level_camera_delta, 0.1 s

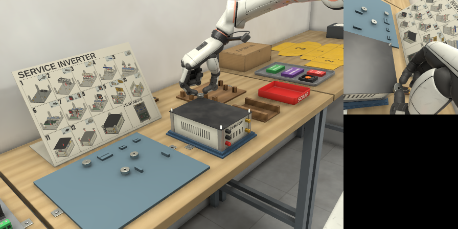R 65 426 1067, -3 100 -1, -97 -4 -24, 6, tips 24 46 154, 25 84 157, 9 61 102, -14 57 91, -30 56 82. Base. Camera 512, -3 42 91, 100 7 0

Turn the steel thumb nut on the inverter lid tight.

R500500500500500500494t503526487i505476485m500500495r500500496l501501496 B500500500
